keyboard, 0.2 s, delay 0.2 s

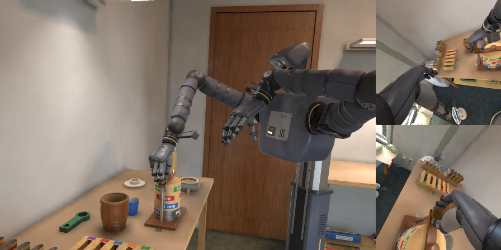R -80 337 989, 0 100 0, -49 0 -87, 21, tips 14 28 124, 24 64 125, 6 64 126, -10 43 56, -22 42 51. L 175 145 851, 0 100 0, 91 0 42, 96, tips 15 12 123, 21 -106 124, 4 -106 125, -13 -107 122, -28 -104 102. Base. Camera 528, 1 12 99, 100 -4 0

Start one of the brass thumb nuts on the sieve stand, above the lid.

R> a1 s1 e21 x15 thumb 1 3 -1 index 0 -3 0 middle 0 -1 -1
